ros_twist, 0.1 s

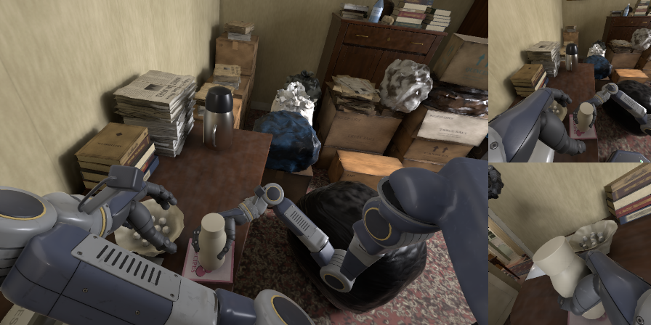R 472 -201 89, 16 91 -39, 99 -17 1, 49, tips 15 15 123, 21 78 124, 4 81 124, -12 85 121, -28 87 109. L 524 -103 319, -52 -23 -82, -39 92 -1, 80, tips 15 1 124, 24 -94 125, 6 -94 125, -10 -40 66, -21 -39 60. Camera 394 149 676, 4 -79 -62, -99 -12 10

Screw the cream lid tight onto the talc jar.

right_twist: {linear: {x: 0.000, y: 0.000, z: 0.000}, angular: {x: 0.00, y: 0.00, z: 0.00}}
right_gripper: {position: 0.035}
right_thumb: {thumb_x: 0.000, thumb_y: 0.000, thumb_z: 0.000}
right_index: {index_x: 0.000, index_y: 0.000, index_z: 0.000}
right_middle: {middle_x: 0.000, middle_y: 0.000, middle_z: 0.000}
right_ring: {ring_x: 0.000, ring_y: 0.000, ring_z: 0.000}
right_little: {little_x: 0.000, little_y: 0.000, little_z: 0.000}
left_twist: {linear: {x: 0.003, y: 0.003, z: 0.005}, angular: {x: 0.00, y: 0.05, z: 0.03}}
left_gripper: {position: 0.080}
left_thumb: {thumb_x: 0.000, thumb_y: 0.000, thumb_z: 0.000}
left_index: {index_x: 0.000, index_y: 0.000, index_z: 0.000}
left_middle: {middle_x: 0.000, middle_y: 0.000, middle_z: 0.000}
left_ring: {ring_x: 0.000, ring_y: 0.000, ring_z: 0.000}
left_little: {little_x: 0.000, little_y: 0.000, little_z: 0.000}
